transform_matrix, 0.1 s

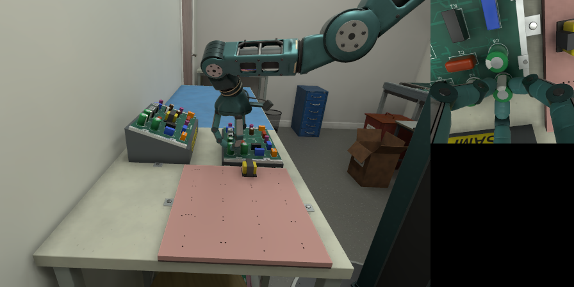R 390 -325 824, -1 0 -100, 91 42 -1, 15, tips 0 -15 151, 15 9 151, -13 7 151. Base. Camera 696 234 1100, -38 -83 -40, -91 41 3
matrix: -0.417 0.909 -0.006 0.390 0.909 0.417 -0.002 -0.325 0.001 -0.007 -1.000 0.824; gripper: 0.015; thumb: 0.000 -0.015 0.151; index: 0.015 0.009 0.151; middle: -0.013 0.007 0.151
base: 0.000 0.000 0.000

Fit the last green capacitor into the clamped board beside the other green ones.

matrix: -0.417 0.909 -0.011 0.389 0.909 0.417 0.005 -0.324 0.009 -0.008 -1.000 0.813; gripper: 0.013; thumb: 0.000 0.009 0.137; index: -0.014 -0.010 0.129; middle: 0.017 -0.010 0.128
